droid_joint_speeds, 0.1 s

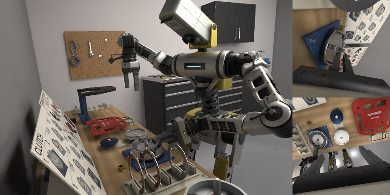R joints 143 50 -124 122 -58 82 -106, 342 -200 274, 0 0 -100, -25 -97 -1, 110. L joints 55 38 -111 127 -38 -62 6, 366 -3 66, 77 -58 -29, 23 -17 96, 10. Torso joints 426. Base. Camera 881 531 416, -64 -74 -22, -75 66 -7

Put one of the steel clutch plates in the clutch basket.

[0.00, 0.00, 0.00, 0.00, 0.00, 0.00, 0.00, 0.00, 0.00, 0.02, -0.01, 0.01, -0.01, 0.01, 0.01, 0.83, -0.001, 0.000, 0.000, 0.00]
